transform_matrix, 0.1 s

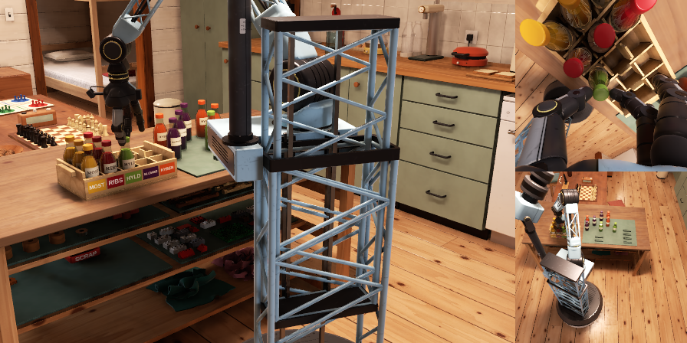R 476 434 968, 7 -3 -100, 93 -36 8, 29, tips 0 -27 175, 30 95 176, 0 25 178, -30 95 177. Base. Camera -1354 562 1464, 90 -28 -33, -30 -96 0
matrix: 0.363 0.929 0.073 0.476 0.932 -0.362 -0.025 0.434 0.003 0.077 -0.997 0.968; gripper: 0.029; thumb: 0.000 -0.027 0.175; index: 0.030 0.095 0.176; middle: 0.000 0.025 0.178; ring: -0.030 0.095 0.177
base: 0.000 0.000 0.000

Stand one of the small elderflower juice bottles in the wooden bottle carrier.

matrix: 0.363 0.929 0.074 0.488 0.932 -0.362 -0.025 0.419 0.003 0.078 -0.997 0.994; gripper: 0.051; thumb: 0.000 -0.041 0.175; index: 0.030 0.115 0.165; middle: 0.000 0.037 0.178; ring: -0.030 0.117 0.164
